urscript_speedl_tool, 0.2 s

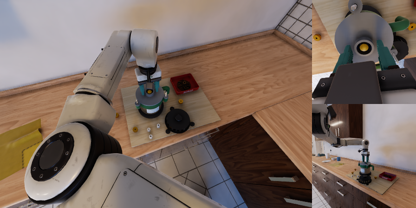R -30 430 338, 0 100 0, 96 0 29, 56. Base. Head -14 59. Camera 600, 0 86 52, 100 0 0

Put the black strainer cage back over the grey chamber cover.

speedl(in_tool([-0.069, 0.062, -0.134, 0.00, 0.00, 0.00]), a=5)
rq_move(103)
set_base([0.000, 0.000, 0.00])
set_head([0.00, 0.00])
